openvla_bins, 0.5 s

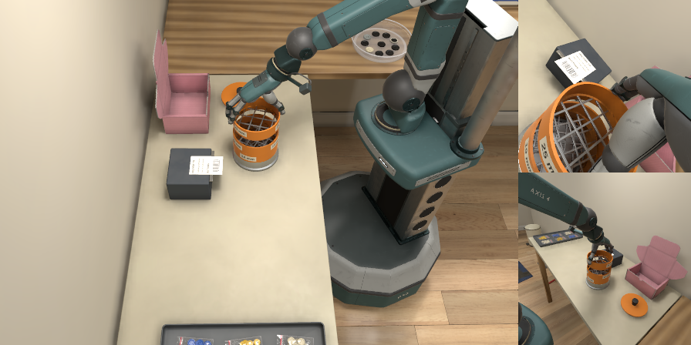R -10 -147 1293, -1 59 80, -98 15 -12, 96, tips 15 -23 117, 21 112 121, 5 111 123. Base. Camera 1904, 1 -60 -80

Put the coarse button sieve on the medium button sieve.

127 140 144 128 128 128 255 128 128 128 128 128 128 128 128 128 128 128 128
